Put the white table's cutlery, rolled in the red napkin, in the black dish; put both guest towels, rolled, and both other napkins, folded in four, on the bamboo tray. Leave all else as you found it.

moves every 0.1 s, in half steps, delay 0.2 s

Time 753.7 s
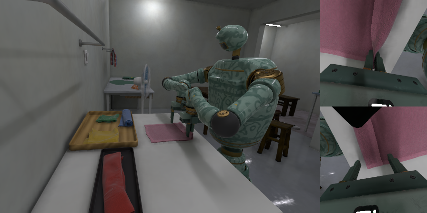C516 R534592493496600497403495478076e516541565 L543596456498600501597501523007e558551384

R508504502501500503493 L502498501
R506506501501500503493
R504510500500500500493
R502514501500500500493e507520504
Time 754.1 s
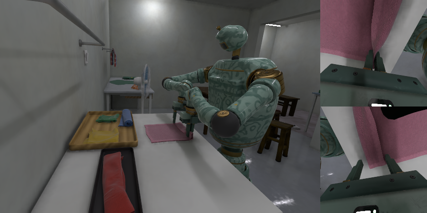C516 R536593494493600497403493478062e516541564 L543595456498600501597501523007e558551384

R500512500500500500492
R500506500
R500502500
hold
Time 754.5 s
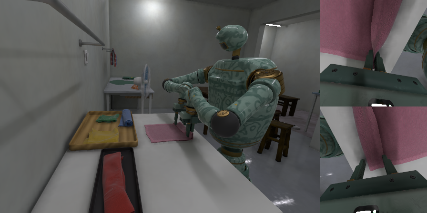C516 R536596494494600497403493478050e518544565 L543595456498600501597501522007e558551384

R502500501
hold
R500500500500500500497
hold
hold
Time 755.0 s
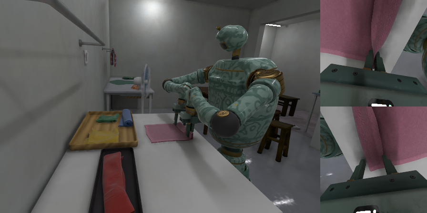C516 R536596494494600497403493478049e518544565 L543595456498600501597501523007e558551384

R500498500500500500497
hold
R498500499500500500497
R498500499
